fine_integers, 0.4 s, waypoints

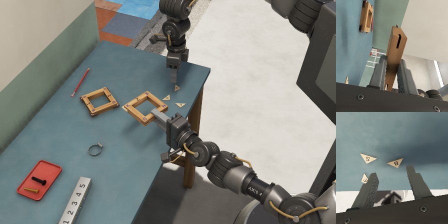R 365 -524 77, 0 0 -100, -55 -83 0, 50. L 523 -318 124, 36 -93 -1, 0 -1 100, 19. Camera 814 457 1014, -27 -63 -73, -92 39 1
36502,-52429,7669,-30057,9023,1,4978,52334,-31752,12414,15572,2875,2884,1902

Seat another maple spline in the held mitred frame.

35629,-52809,975,-30474,7534,18,4978,52399,-31729,12433,15554,2875,2881,9
